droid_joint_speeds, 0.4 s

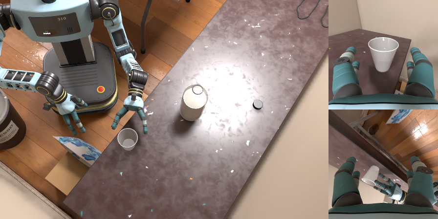R joints 96 12 -75 77 -96 80 68, 556 65 110, 32 35 -88, -95 9 -30, 112, tips 19 -66 131, 19 66 131, -19 66 131, -19 -66 131. L joints 15 9 11 117 -142 57 -111, 617 259 80, 94 -29 -15, -29 -96 3, 112, tips 19 66 131, 19 -66 131, -19 -66 131, -19 66 131. Torso joints 432. Camera 1103 247 1434, -37 11 -92, 17 98 5

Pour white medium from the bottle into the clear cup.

[-0.09, 0.18, -0.03, 0.31, -0.21, -0.42, -1.09, 0.00, 0.000, 0.000, 0.000, 0.000, 0.000, 0.000, 0.000, 0.000, 0.000, 0.000, 0.000, 0.000, -0.31, -0.17, 0.10, 0.38, -0.32, -0.16, 0.15, 0.00, 0.000, 0.000, 0.000, 0.000, 0.000, 0.000, 0.000, 0.000, 0.000, 0.000, 0.000, 0.000, 0.000]
